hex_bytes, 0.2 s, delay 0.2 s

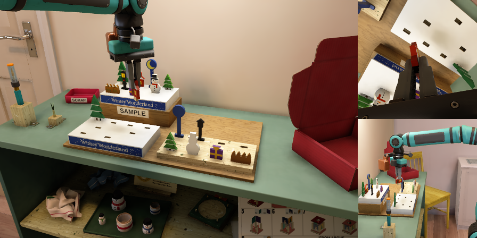R -127 276 780, 1 100 0, -87 0 -49, 7. Camera 454, 0 45 90, 100 1 0

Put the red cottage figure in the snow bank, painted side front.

6F083C9447F981158AFFF
